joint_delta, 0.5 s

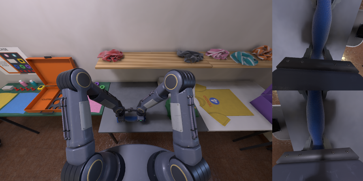R joints -22 56 0 112 -47 19 -27, 399 -20 24, 7 11 -99, 100 4 7, 33. L joints -9 50 0 118 -57 17 -25, 397 106 24, 7 -10 -99, -100 -4 -7, 34. Torso joints 521. Base. Head 0 48. Camera 52 1 773, 67 0 -74, 0 -100 0

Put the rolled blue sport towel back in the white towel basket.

R534418568494545598445499 L547415595494577607420499 B500500500 E501500
